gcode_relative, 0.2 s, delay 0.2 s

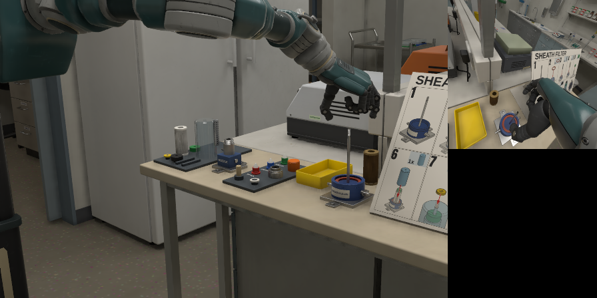R 509 -454 183, 26 19 -95, 67 -74 4, 49, tips 16 4 120, 16 92 122, 5 44 88, -10 40 66, -21 40 59. Base. Camera -475 -1179 462, 63 72 -27, 74 -67 -4

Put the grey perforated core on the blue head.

G91 G1 X0.0 Y0.0 Z0.0 A0.0 B0.0 C0.0 S96.0
M100 (thumb) 1.2 0.2 0.6
M100 (index) 1.7 2.9 -0.5
M100 (middle) 0.0 -0.9 -0.6
